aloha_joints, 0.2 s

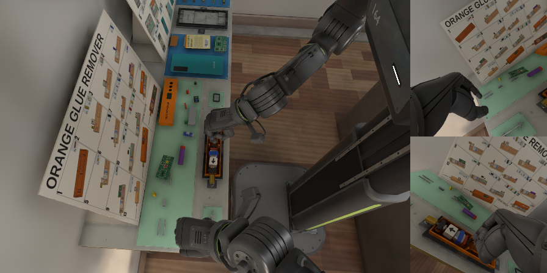R joints -6 13 -48 111 -24 -71 61, 346 -11 55, 1 12 -99, 100 -9 0, 0, tips 18 37 67, 14 41 105, 5 37 62, -8 34 56, -19 32 50. L joints -9 57 -28 127 18 -52 58, 382 220 128, 1 -21 -98, -100 0 -1, 9, tips 12 -24 105, 13 -55 105, 6 -36 62, -8 -34 55, -18 -32 50. Torso joints 921. Base. Camera 369 298 687, 1 -45 -89, -100 -6 2
[-0.157, 0.992, -0.485, 2.218, 0.312, -0.909, 1.017, 0.11, 0.012, -0.024, 0.105, 0.013, -0.055, 0.105, 0.006, -0.036, 0.062, -0.008, -0.034, 0.055, -0.018, -0.032, 0.050, -0.108, 0.232, -0.844, 1.934, -0.411, -1.238, 1.056, 0.00, 0.018, 0.037, 0.067, 0.014, 0.041, 0.105, 0.005, 0.037, 0.062, -0.008, 0.034, 0.056, -0.019, 0.032, 0.050, 0.921, 0.000, 0.000, 0.000]

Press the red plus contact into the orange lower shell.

[-0.157, 0.991, -0.485, 2.217, 0.312, -0.909, 1.017, 0.12, 0.012, -0.023, 0.105, 0.012, -0.054, 0.105, 0.006, -0.036, 0.061, -0.008, -0.034, 0.055, -0.018, -0.032, 0.050, -0.108, 0.233, -0.844, 1.940, -0.409, -1.244, 1.053, 0.00, 0.018, 0.037, 0.067, 0.014, 0.041, 0.104, 0.005, 0.037, 0.063, -0.008, 0.034, 0.057, -0.019, 0.032, 0.050, 0.921, 0.000, 0.000, 0.000]
